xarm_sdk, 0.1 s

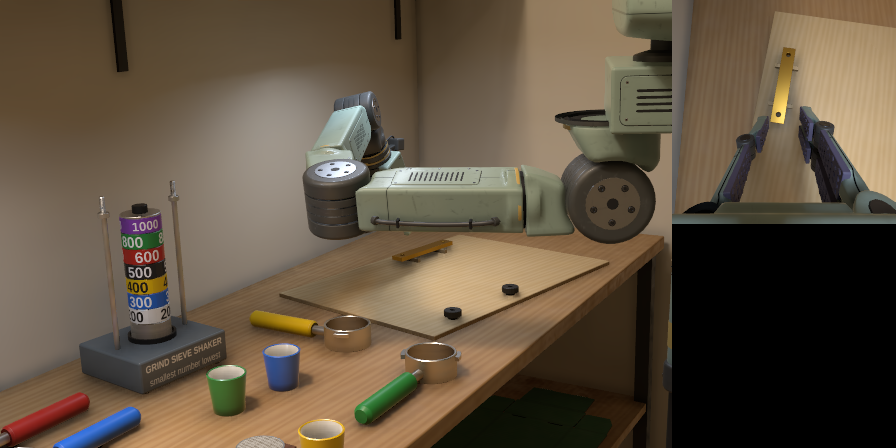R 586 -448 102, -19 -44 -88, -92 39 0, 39. Base. Camera 278 1260 509, 24 -94 -23, -97 -23 -5
arm.set_servo_cartesian([586.3, -448.5, 102.1, 180.0, -28.6, -113.1])
arm.set_gripper_position(275)
base.move(0.0, 0.0, 0.0)

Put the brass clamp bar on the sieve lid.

arm.set_servo_cartesian([568.4, -493.5, 88.6, 180.0, -29.1, -118.3])
base.move(-0.2, -0.1, 0.0)
